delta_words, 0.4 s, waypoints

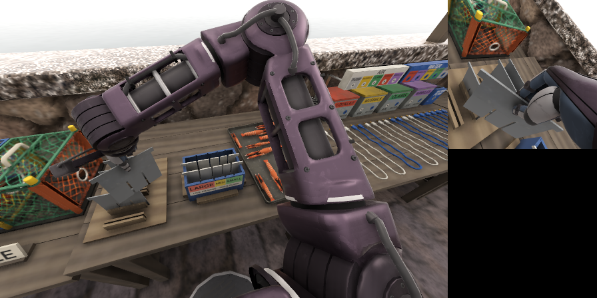R -250 298 243, -3 100 1, -70 -3 71, 0, tips 12 34 103, 20 43 105, 5 44 104, -8 36 47, -19 35 43. Base. Head -31 44. Camera 529, 0 69 72, 100 0 0

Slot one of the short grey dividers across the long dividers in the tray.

R right 87 down 3 away 60 tipaway 1 ccw 34 tipleft 1t506537475i493480488m498482488r500500500l501499501 B500500500
